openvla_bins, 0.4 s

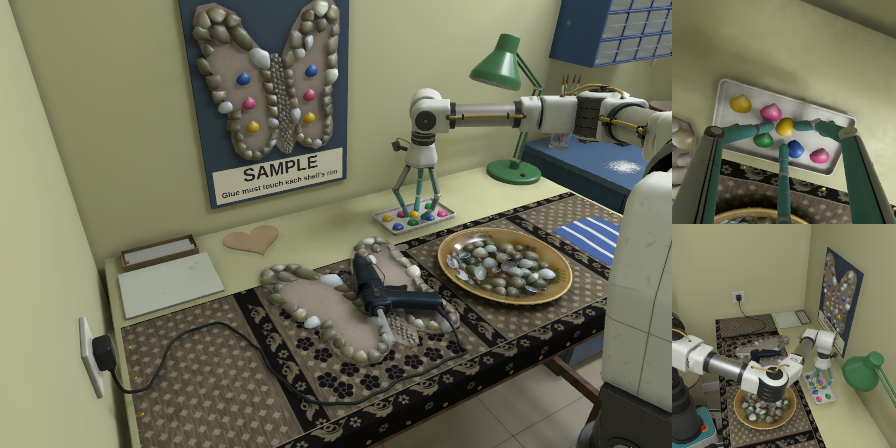R 217 -32 1263, 0 85 52, 96 -14 23, 34, tips 0 -23 199, 20 11 199, -20 11 200. Base. Camera 645, 0 -85 -52

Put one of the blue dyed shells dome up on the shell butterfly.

128 128 128 128 128 128 35 128 132 128 125 126 128 132 126 128 128 128 128
